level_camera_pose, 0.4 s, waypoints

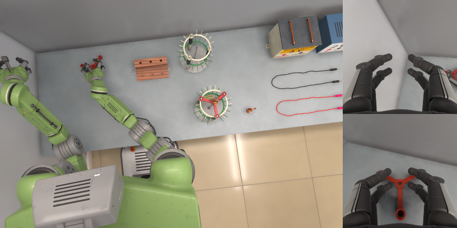R -470 1304 417, -37 57 73, 89 0 45, 36, tips 18 -26 147, 18 26 147, -18 26 146, -18 -26 147. L -675 957 308, -50 61 62, 87 38 32, 34, tips 18 25 147, 18 -25 147, -18 -26 146, -18 27 146. Base. Camera 1345, -2 99 11, 100 2 0
R382826354463557573589500545036t500500500i500500500m500500500r500500500 L331739327450561562587538532034t500500500i500500500m500500500r500500500 B500500500

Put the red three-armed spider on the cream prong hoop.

R382829355463557573589500546036i500501500 Lt500499500i500501500
